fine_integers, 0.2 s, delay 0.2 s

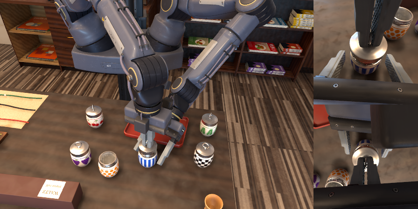R 588 68 871, 0 0 -100, 47 88 -1, 5. L 583 72 813, 64 -52 -56, -63 -78 0, 75. Camera 1036 54 1371, -77 6 -63, 6 100 3
58767,6787,87099,-7621,-30446,79,472,58295,7211,81348,23842,-8400,12645,7453

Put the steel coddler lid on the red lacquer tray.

58778,6786,87136,-7622,-30448,80,0,57296,8055,82222,23839,-8405,12654,7453
